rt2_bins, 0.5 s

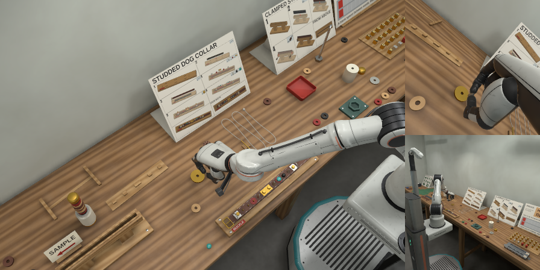R 597 492 85, 10 3 -100, 99 6 10, 0, tips 25 51 155, 27 78 157, 9 64 89, -14 60 80, -31 59 73. Base. Camera 135 929 1361, 40 -36 -85, -67 -74 0

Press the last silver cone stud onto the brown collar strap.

0 33 111 120 129 130 115 255 128 128 128 128 128 128 128 128 128 128 128 128 128 128 128 128 128 128
